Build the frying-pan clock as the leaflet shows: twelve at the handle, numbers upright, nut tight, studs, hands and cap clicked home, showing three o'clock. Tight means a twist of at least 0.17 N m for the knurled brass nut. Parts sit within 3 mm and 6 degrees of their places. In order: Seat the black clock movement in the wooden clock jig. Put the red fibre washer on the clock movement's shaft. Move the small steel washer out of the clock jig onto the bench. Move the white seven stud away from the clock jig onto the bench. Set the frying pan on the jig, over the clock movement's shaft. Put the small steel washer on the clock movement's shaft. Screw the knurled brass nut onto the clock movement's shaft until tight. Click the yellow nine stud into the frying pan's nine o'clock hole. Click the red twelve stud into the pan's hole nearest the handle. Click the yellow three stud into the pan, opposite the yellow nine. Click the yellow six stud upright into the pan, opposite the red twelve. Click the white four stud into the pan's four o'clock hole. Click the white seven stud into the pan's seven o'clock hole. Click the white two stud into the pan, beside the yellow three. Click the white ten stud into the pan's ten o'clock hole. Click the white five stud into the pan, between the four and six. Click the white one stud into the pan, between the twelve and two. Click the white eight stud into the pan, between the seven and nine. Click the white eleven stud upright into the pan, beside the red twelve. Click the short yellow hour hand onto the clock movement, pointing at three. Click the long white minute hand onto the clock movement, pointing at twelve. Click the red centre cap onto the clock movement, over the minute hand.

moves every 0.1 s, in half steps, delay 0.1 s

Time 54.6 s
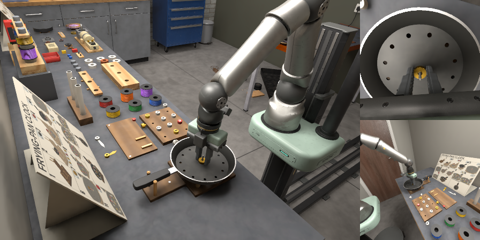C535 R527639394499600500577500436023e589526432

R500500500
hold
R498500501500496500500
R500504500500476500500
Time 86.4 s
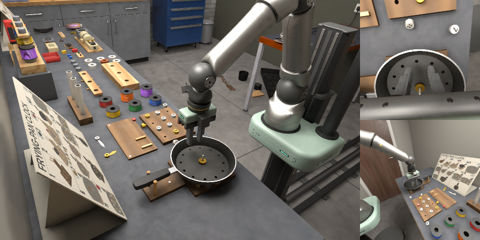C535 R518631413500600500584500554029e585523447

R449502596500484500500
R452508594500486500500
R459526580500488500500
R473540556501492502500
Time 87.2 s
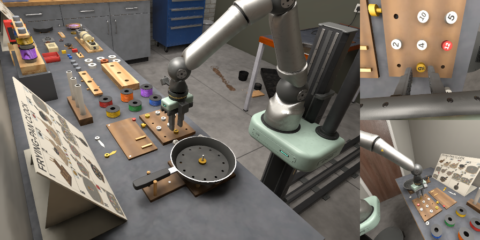C535 R506640438500600500577500564029e575526452

hold
hold
R503510501
R504520499
R502524499
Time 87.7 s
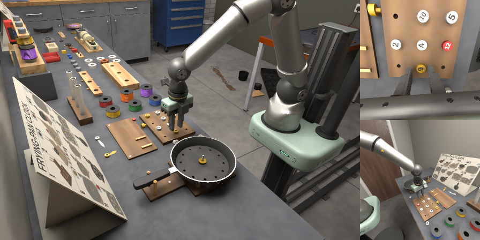C535 R506642438500600500577500564029e574526452

R500522500
R501514502
hold
R500500500
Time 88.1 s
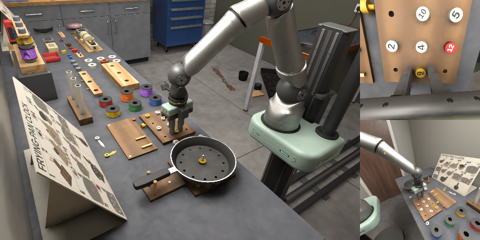C535 R506646438500600500577500564029e573527451

R500500500498500501471
R500500500
hold
hold
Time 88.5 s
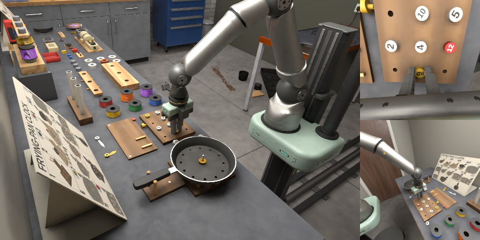C535 R506646438500600499577501564017e573527451

R500498500
R500488500
R500476500
R504454495
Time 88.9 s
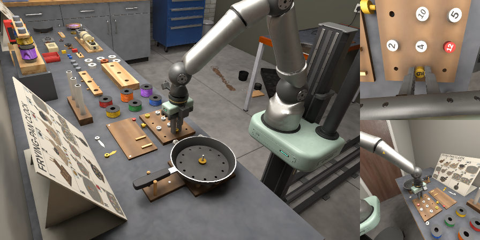C535 R506643438500600499577501564017e575526452

R509434485502502499500
R521432460502504499500
R532442436500504500500
R544466418500504500500
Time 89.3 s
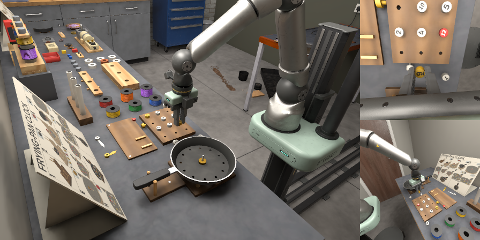C535 R509630431500600500578500563017e581523452

R549488408500506500500
R550498402500508500500
R551500404500506500500
R553500403500506500500
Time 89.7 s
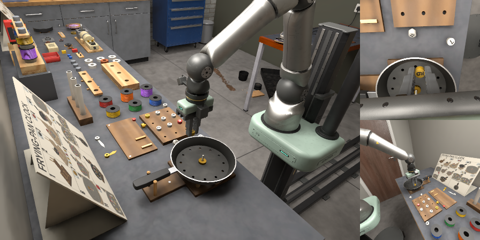C535 R520627410499600500581500559017e588521448

R551502404499506498500
R550504402499506498500
R548512406500506500500
R540530426498506501500e492514467
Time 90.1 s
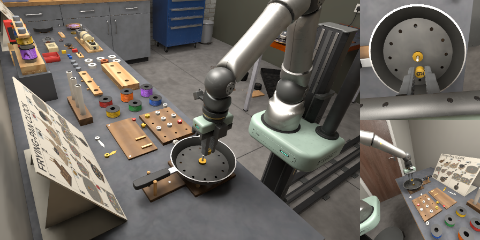C535 R531628389500600501584500555017e590523441

R528542448
R513540472
R507530488500500500500
R500514500
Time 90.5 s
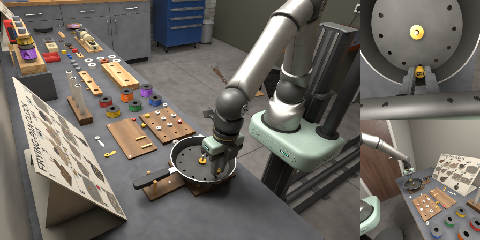C535 R536637379499600500585500553017e588526433

hold
hold
R501502502502498499500
R501506502502496499500
R500512500
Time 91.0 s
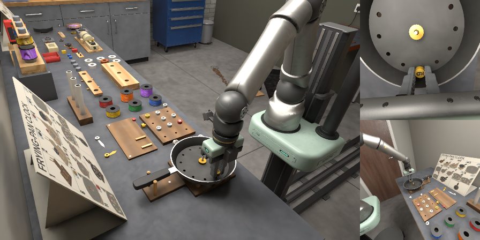C535 R536637379500600500585500553017e587527433

R500514500
R500508500
hold
hold
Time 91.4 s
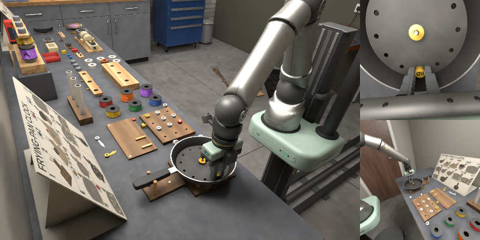C535 R536640379500600501584500554017e586527432

R500506500
R500510500
R500512500
R500516500
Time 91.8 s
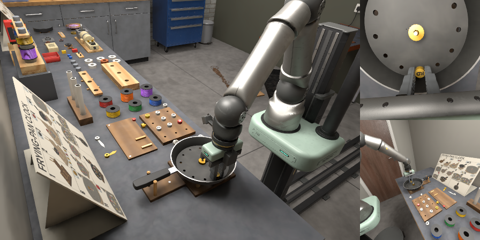C535 R536640379500600500584500554017e586528431

hold
hold
R501506502
R501502502
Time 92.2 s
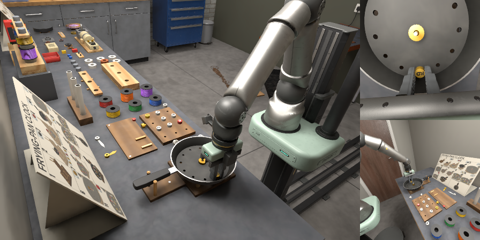C535 R536641379500600500584500554017e586528431

R501500502
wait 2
R501500502500500500510
R503500501500500500505
hold
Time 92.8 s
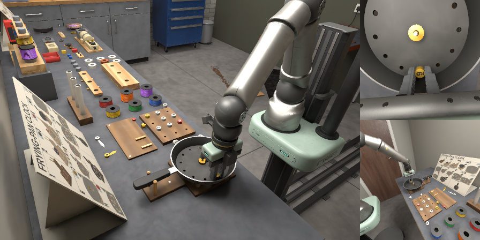C535 R536641379500600500584500555025e586527432

hold
R498492501
R498480501
R495466511500494500507
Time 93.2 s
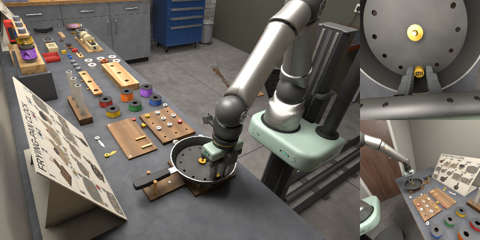C535 R537639379500600500584500554022e587527432

R488452532500484500500
R477456563500470500500
R467476591500454500500
R460492606502446499500
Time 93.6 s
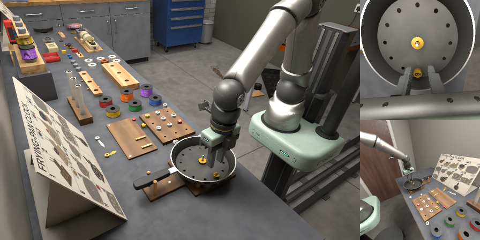C535 R533631389499600500573500568029e589522442

R457498610502444499500
R459500611500444500500
R459502611500444500500
R460502610500444500500
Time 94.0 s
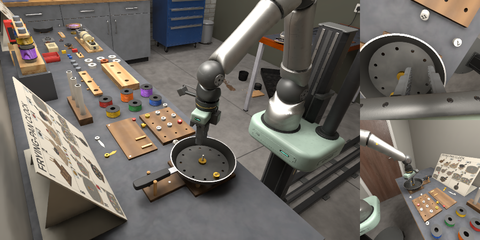C535 R524630414500600500538500593029e589520453

R460502610500444500500
R459504611502444499500
R457506610502444499500
R462518599500450500500
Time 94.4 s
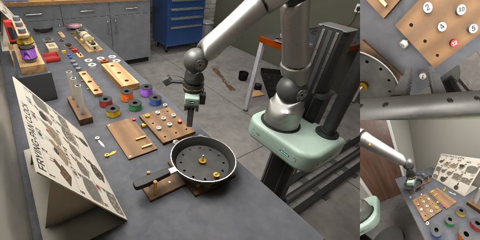C535 R516631436500600500501500600029e587520458

R471538579501460502500
R481546551501472502500
R491538523
R497522507
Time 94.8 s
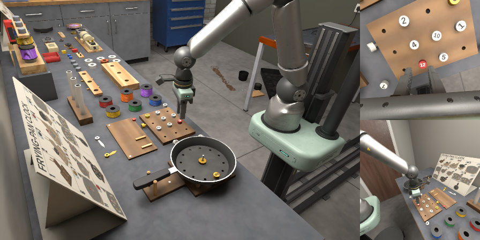C535 R510638454500600499470501595029e580522463

R500510500502500499500
R500502500
hold
hold
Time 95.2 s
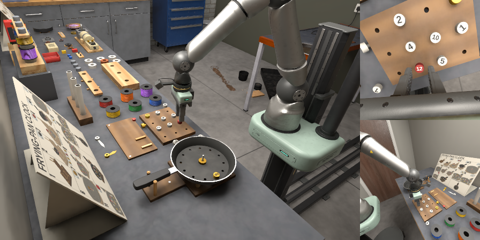C535 R509641454501600500469500595029e577523463

R500508500
R500518500499498503500
R501522497
R501520497
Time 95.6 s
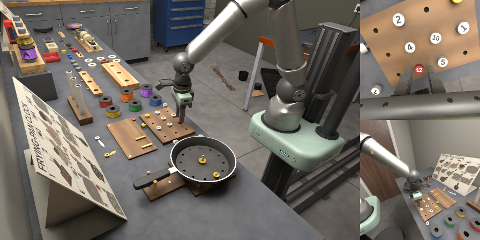C535 R509643454500600500469500595029e577524463

R500512500
R500504500
hold
R500502500500500500471
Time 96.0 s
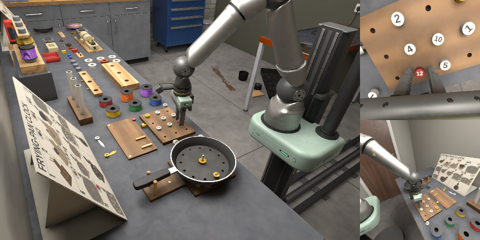C535 R509645454500600500468500595029e575524463

hold
hold
hold
R500498500
R500488500
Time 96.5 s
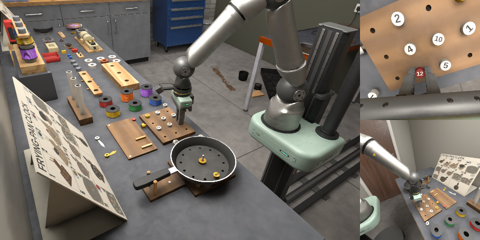C535 R509646454500600500468500595017e575524463

R501474497
R501454490
R502440474500498500500
R503442443500494500500
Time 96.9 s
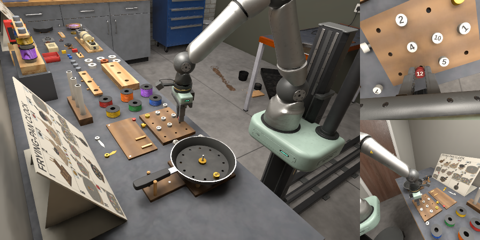C535 R509640453499600500469500595017e579523463

R505458413500490500500
R506476397500488500500
R507488390500488500500
R505494389500490500500
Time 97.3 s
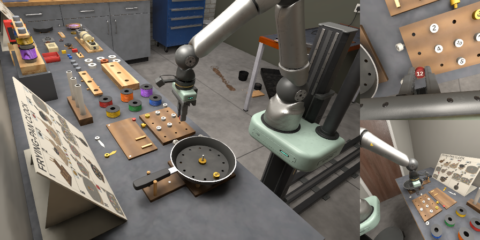C535 R511630433499600500461500592017e582522457

R507494390499490498500
R507494390499488498500
R505494389500488500500
R507498390500490500500
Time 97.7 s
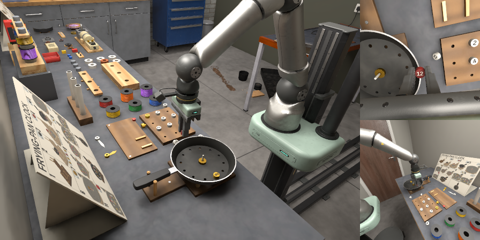C535 R512628408500600500453500588017e578525448

R505506396498490501500
R505524413498490501500
R502540438
R501540468500496500500
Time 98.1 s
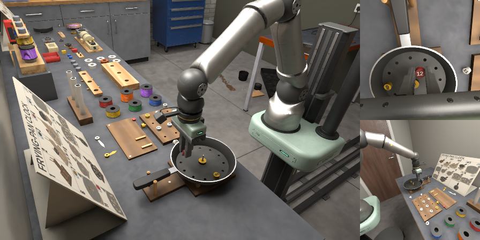C535 R513632387500600500447500585017e573531438

R499528488
R501514497498500501500
hold
hold
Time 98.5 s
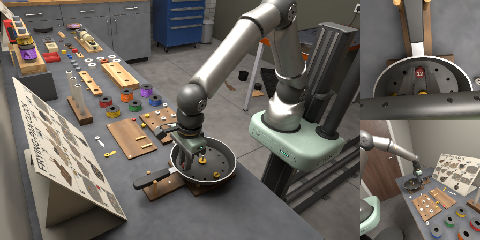C535 R513637384499600500446500584017e571533437

hold
R498502501499500498500
R497504499499498496500
R497504499
